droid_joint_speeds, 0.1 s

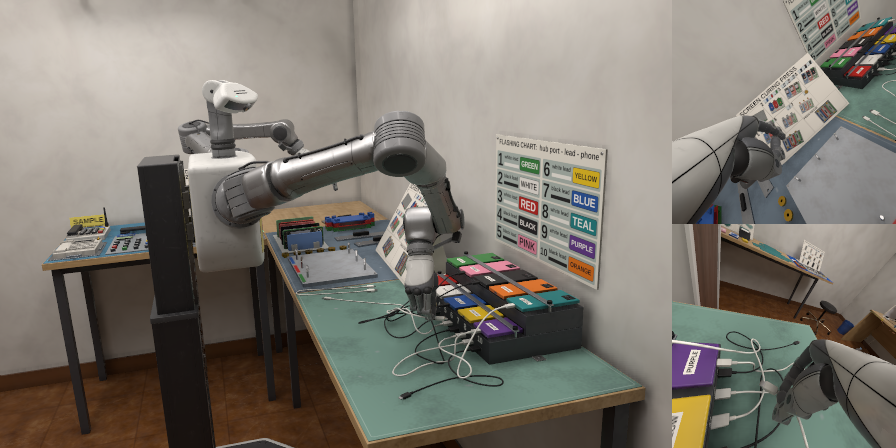R joints 102 64 -125 107 -86 81 3, 486 -353 85, 16 -1 -99, -58 -81 -9, 0, tips 19 45 123, 19 59 124, 7 48 69, -11 47 60. L joints 103 130 -98 131 -79 54 -173, 379 407 283, 0 0 -100, -97 23 0, 0, tips 27 -86 102, 31 -119 131, 6 -43 70, -10 -41 63. Torso joints 710. Base. Camera -4 -1508 633, 22 95 -24, 97 -24 -5

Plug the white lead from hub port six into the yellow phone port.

[0.06, 0.04, 0.02, 0.23, -0.47, -0.18, -0.47, 1.00, 0.000, 0.000, 0.000, 0.000, 0.000, 0.000, 0.000, 0.000, 0.000, 0.000, 0.000, 0.000, 0.00, 0.00, 0.00, 0.00, 0.00, 0.00, 0.00, 1.00, 0.000, 0.000, 0.000, 0.000, 0.000, 0.000, 0.000, 0.000, 0.000, 0.000, 0.000, 0.000, 0.000, 0.000, 0.000, 0.00]
